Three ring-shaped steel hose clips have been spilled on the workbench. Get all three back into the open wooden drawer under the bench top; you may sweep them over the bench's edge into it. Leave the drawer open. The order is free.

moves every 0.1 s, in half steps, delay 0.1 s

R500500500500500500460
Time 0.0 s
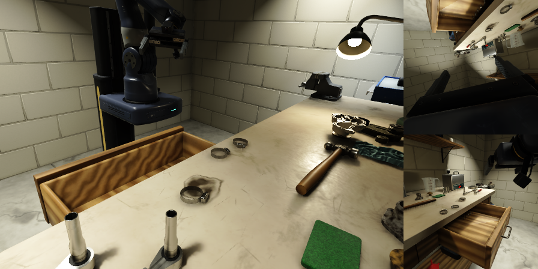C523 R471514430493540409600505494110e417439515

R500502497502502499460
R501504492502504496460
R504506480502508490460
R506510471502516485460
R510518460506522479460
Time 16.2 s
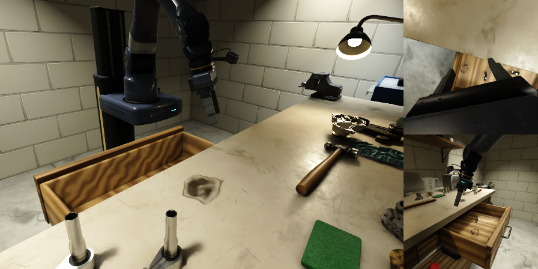C523 R513551404532595495485500401085e460447466

R491480505
R497490503
hold
hold
hold
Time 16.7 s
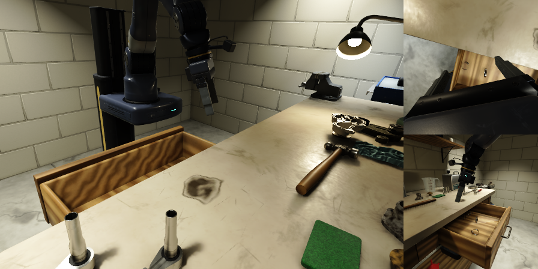C523 R512546405531595495485500401110e458445469

hold
hold
hold
hold
hold
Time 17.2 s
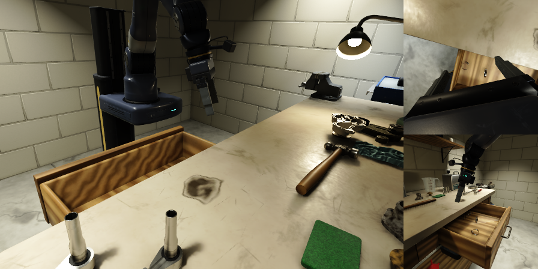C523 R512546405531595495485500401110e458445469

hold
hold
hold
hold
hold
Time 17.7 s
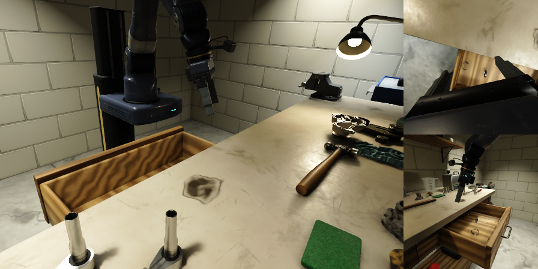C523 R512546405531595495485500401110e458445469

done
